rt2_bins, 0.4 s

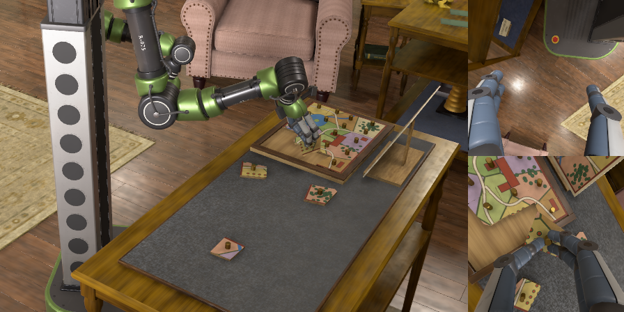R 538 -162 901, 47 5 -88, 53 -81 23, 3, tips 0 -11 146, 12 11 147, -12 9 146. L 128 221 739, 16 0 -99, -99 0 -16, 126, tips 0 75 145, 12 -74 147, -12 -74 147. Base. Camera 345 -1796 1826, 0 85 -52, 100 4 6

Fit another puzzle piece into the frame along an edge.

0 143 151 114 130 191 54 254 128 128 128 128 128 128 128 128 128 128 128 128 128 128 128 0 128 128 128 128 128 128 128 128 128 128 128 128
